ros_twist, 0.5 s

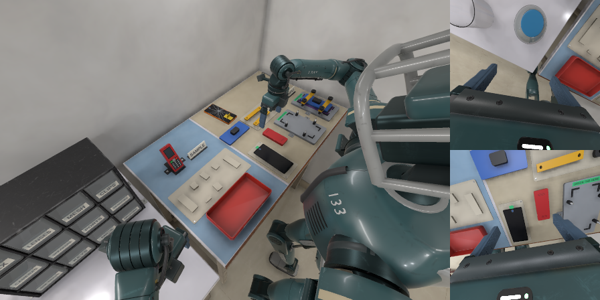R 349 -335 164, 1 0 -100, -24 -97 0, 110. L 377 283 199, -1 1 -100, 1 -100 -1, 110. Base. Camera 233 295 715, 29 -56 -78, -89 -45 0

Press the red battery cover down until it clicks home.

finished: true
